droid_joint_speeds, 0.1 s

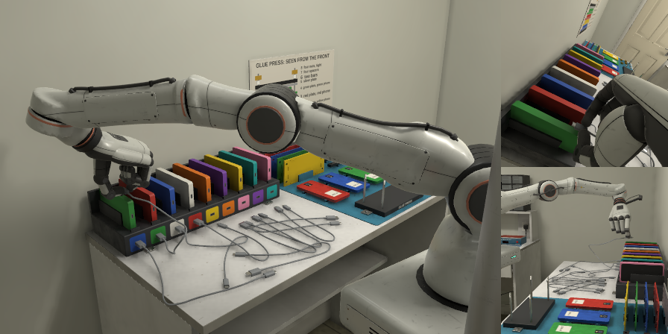R joints -44 67 29 -85 127 83, 698 375 145, 21 -7 -98, 12 -99 10, 0, tips 24 51 154, 26 79 157, 9 63 89, -15 60 80, -31 59 73. Torso joints 518. Base. Camera -317 684 572, 79 -51 -34, -55 -84 -2

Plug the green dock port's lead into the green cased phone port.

[0.00, 0.00, 0.00, 0.00, 0.00, 0.00, 1.00, 0.000, 0.000, 0.000, 0.000, 0.000, 0.000, 0.000, 0.000, 0.000, 0.000, 0.000, 0.000, 0.000, 0.000, 0.000, 0.000, 0.000, 0.000, 0.00]
